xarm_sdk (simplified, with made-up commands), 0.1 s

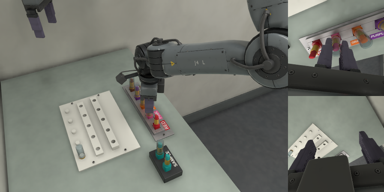R 534 22 264, 0 0 -100, 0 -100 0, 94. L 164 173 65, 0 0 -100, 2 -100 0, 19. Base. Camera 108 760 668, 9 -72 -69, -99 -11 -1
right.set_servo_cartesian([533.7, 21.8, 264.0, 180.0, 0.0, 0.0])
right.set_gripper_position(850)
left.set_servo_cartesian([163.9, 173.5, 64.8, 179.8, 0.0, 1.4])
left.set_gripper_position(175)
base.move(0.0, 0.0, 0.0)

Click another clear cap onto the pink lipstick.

right.set_servo_cartesian([533.8, 22.1, 264.4, 180.0, 0.0, 0.0])
left.set_servo_cartesian([164.0, 174.2, 64.7, 179.9, -0.1, 1.5])
left.set_gripper_position(275)
base.move(-0.1, 0.0, 0.0)
